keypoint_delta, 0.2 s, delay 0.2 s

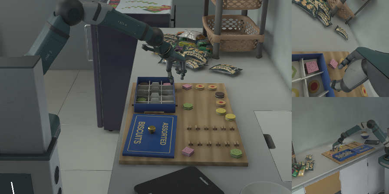R 125 700 1606, 6 100 -6, 83 -2 56, 23, tips 15 21 124, 15 74 126, 6 43 74. Base. Camera 783, 0 44 90, 100 1 0

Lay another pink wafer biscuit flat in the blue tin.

R555502519478500531485501519t500500500i499500500m500500500 B500500500
